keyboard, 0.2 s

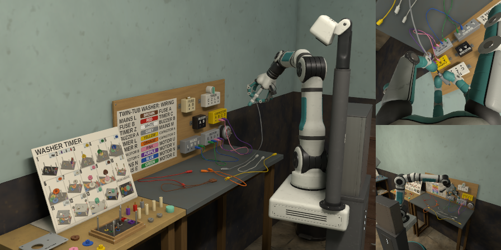R 333 392 2316, -48 80 35, -64 -60 48, 19, tips 0 -17 132, 113 -37 129, 11 14 133, -11 14 133, -113 -37 129. Base. Camera 721, 0 22 97, 100 0 0

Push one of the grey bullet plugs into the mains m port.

> a35 f43 w1 k1 q1 l1 x15 ring 1 0 0
